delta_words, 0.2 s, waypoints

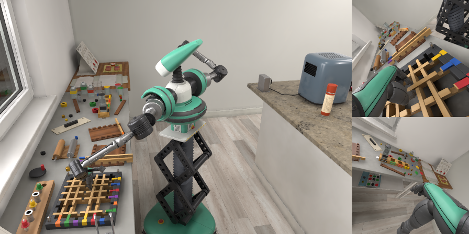R -37 631 2106, -1 100 0, -93 -1 38, 96, tips 15 -12 123, 21 106 124, 4 106 125, -13 107 122, -28 104 102. L -431 928 1097, 0 100 4, 12 4 -99, 0, tips 16 -36 124, 17 -57 126, 6 -45 63, -11 -43 56, -22 -42 51. Base. Camera 962, 0 44 90, 100 1 0

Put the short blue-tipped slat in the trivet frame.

R down 1 near 1 tipaway 0 L down 3 tipaway 0 close 1t502491497i501509497m500500500r500500500l501501500 B500500500
